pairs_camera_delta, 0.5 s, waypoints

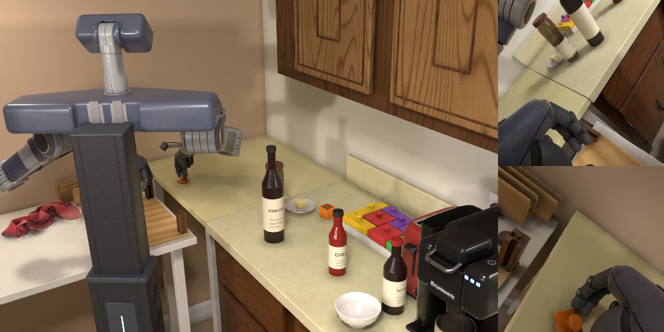R -262 37 2349, 5 92 39, -40 -34 85, 28, tips 15 26 124, 24 69 125, 6 68 125, -10 40 66, -21 39 59. L -374 71 1986, 4 92 39, -100 6 -3, 22, tips 15 -29 124, 24 -65 126, 6 -65 125, -10 -40 66, -21 -39 60. Base. Camera 971, -5 -92 -39

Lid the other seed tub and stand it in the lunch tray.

R: position x=+1 y=+2 z=+0 grip=+1 thumb thumb_x=+0 thumb_y=+0 thumb_z=+0 index index_x=+0 index_y=+0 index_z=+0 middle middle_x=+0 middle_y=+0 middle_z=+0 ring ring_x=+0 ring_y=+0 ring_z=+0 little little_x=+0 little_y=+0 little_z=+0 | L: position x=+0 y=+0 z=+0 rotation rx=+0.1 ry=+0.0 rz=+0.1 thumb thumb_x=+0 thumb_y=+0 thumb_z=+0 middle middle_x=+0 middle_y=+0 middle_z=+0 ring ring_x=+0 ring_y=+0 ring_z=+0 little little_x=+0 little_y=+0 little_z=+0 | base forward=+0 left=+0 turn_left=+0.0
